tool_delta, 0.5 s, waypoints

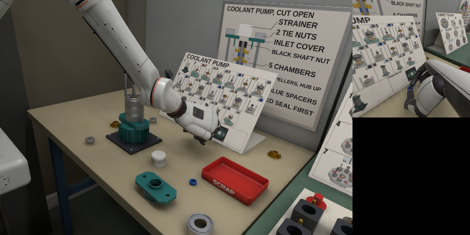R 114 419 804, 6 81 59, 99 0 -10, 4, tips 24 48 155, 26 83 157, 9 63 90, -14 59 81, -31 58 73. Base. Camera 457, 3 41 91, 100 -7 0

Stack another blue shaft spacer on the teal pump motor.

R580446485520500472496t500507497i501494497m500501498r499501499l500501499 B500500500
